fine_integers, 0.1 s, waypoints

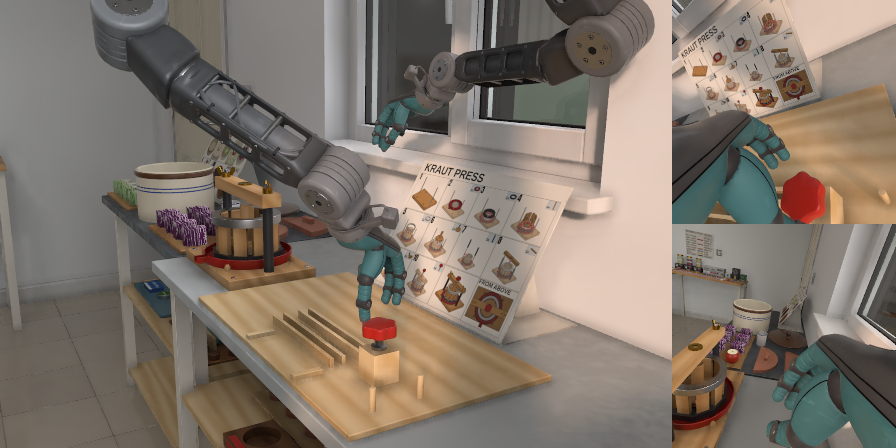R 399 -67 312, -3 45 -89, 87 45 20, 20, tips 15 29 124, 23 64 125, 6 64 126, -10 40 66. L -113 -124 130, 1 1 -100, -94 35 -1, 67, tips 15 -6 124, 24 -87 125, 6 -87 126, -10 -40 66. Base. Camera -1045 -234 466, 96 18 -22, 18 -98 0
39881,-6721,31226,-14220,-24454,-5612,1986,1504,2926,12437,2322,6380,12540,608,6444,12551,-991,4025,6592,-11290,-12431,13013,-17823,25684,14,6657,1491,-581,12401,2395,-8750,12500,587,-8727,12552,-987,-4046,6631,0,0,0

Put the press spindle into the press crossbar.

39880,-6669,31176,-14237,-24472,-5586,2078,1486,2897,12434,2352,6320,12506,611,6460,12558,-989,4024,6599,-11221,-12512,12761,-17820,25700,31,6625,1417,-641,12405,2444,-8726,12526,585,-8743,12555,-983,-4070,6558,-40,-40,-2
